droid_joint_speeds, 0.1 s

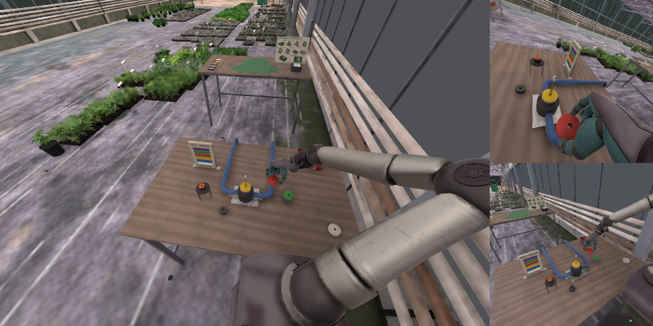R joints 57 47 63 110 -4 34 -50, 472 64 161, -21 18 -96, 64 77 0, 31, tips 15 15 124, 15 77 125, 7 45 63, -10 43 56, -22 42 51. Torso joints 744. Base. Camera 20 159 778, 66 5 -75, 8 -100 0

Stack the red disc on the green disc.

[0.24, 0.34, -0.30, -0.02, -0.11, -0.25, -0.19, 0.84, 0.000, 0.000, 0.000, 0.000, 0.000, 0.000, 0.000, 0.000, 0.000, 0.000, 0.000, 0.000, 0.000, 0.000, 0.000, 0.000, 0.000, 0.000, 0.00]
